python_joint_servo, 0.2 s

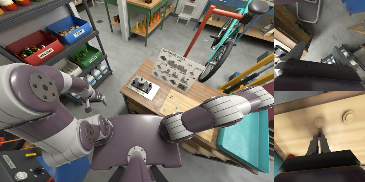R joints 74 47 33 97 2 4 -41, 152 -505 31, 0 0 -100, 57 82 0, 13. L joints 19 -18 30 138 0 30 -19, 235 246 281, 0 0 -100, 0 100 0, 94. Torso joints 848. Base. Camera 5 -4 855, 48 -1 -88, -3 -100 0
right.servo_j([1.290, 0.823, 0.570, 1.689, 0.032, 0.063, -0.716])
right.gripper.move(0.013)
left.servo_j([0.326, -0.317, 0.525, 2.403, 0.002, 0.530, -0.328])
left.gripper.move(0.094)
torso.move(0.848)
base.move(0.000, 0.000, 0.000)

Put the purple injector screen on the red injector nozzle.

right.servo_j([1.278, 0.782, 0.569, 1.723, 0.029, 0.071, -0.702])
right.gripper.move(0.010)
left.servo_j([0.327, -0.316, 0.526, 2.402, 0.002, 0.530, -0.329])
